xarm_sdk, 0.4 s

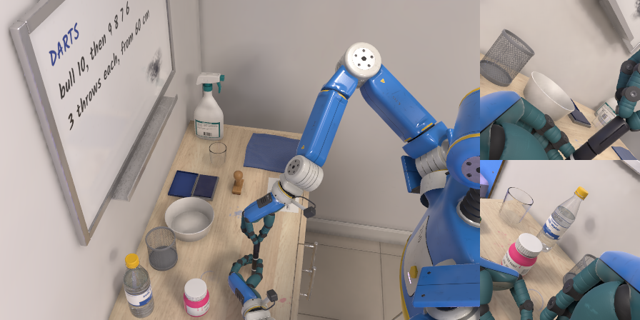R 517 -13 153, 1 11 -99, 94 34 5, 0, tips 15 38 125, 24 50 125, 6 49 124. L 518 1 69, -20 -97 -13, -98 19 6, 11, tips 15 -33 125, 22 -58 125, 5 -59 125. Base. Camera 394 779 1149, 16 -72 -67, -97 -23 2
right.set_servo_cartesian([516.7, -13.2, 152.7, 177.1, -5.6, 110.3])
right.set_gripper_position(0)
right.move_thumb(15.2, 38.2, 125.2)
right.move_index(23.7, 50.5, 125.4)
right.move_middle(6.4, 49.3, 124.3)
left.set_servo_cartesian([517.8, 1.3, 68.7, 153.5, -82.0, -74.7])
left.set_gripper_position(97)
left.move_thumb(15.4, -32.7, 124.5)
left.move_index(21.7, -57.9, 125.4)
left.move_middle(4.6, -59.4, 124.8)
base.move(0.0, 0.0, 0.0)

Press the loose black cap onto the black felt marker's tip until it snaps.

right.set_servo_cartesian([516.3, -12.2, 132.6, 177.7, -5.7, 110.2])
right.move_thumb(16.2, 51.2, 120.2)
right.move_index(21.7, 45.5, 123.4)
right.move_middle(5.4, 46.3, 122.3)
left.set_servo_cartesian([518.7, 0.5, 68.3, 152.8, -82.0, -73.9])
left.set_gripper_position(0)
left.move_thumb(16.2, -43.2, 121.6)
left.move_index(20.3, -51.1, 123.6)
left.move_middle(4.2, -56.3, 123.8)
base.move(-0.1, 0.1, 0.0)
